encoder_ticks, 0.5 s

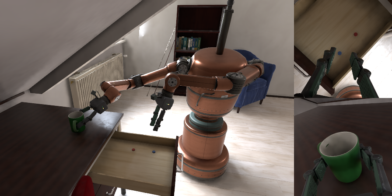R joints 14 68 21 80 -148 40 -148, 712 -798 211, 77 -54 -34, -57 -82 0, 77. L joints 109 -6 -66 57 75 -77 24, 630 -371 196, 17 -29 -94, -87 -50 0, 41. Torso joints 177. Camera 1453 -246 742, -89 -18 -42, -20 98 1
2204,2817,2292,2955,359,2500,368,77,3290,1981,1301,2693,2906,1177,2324,41,177

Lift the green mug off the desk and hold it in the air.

2199,2822,2294,2965,369,2503,366,68,3288,1985,1302,2698,2906,1177,2325,41,177
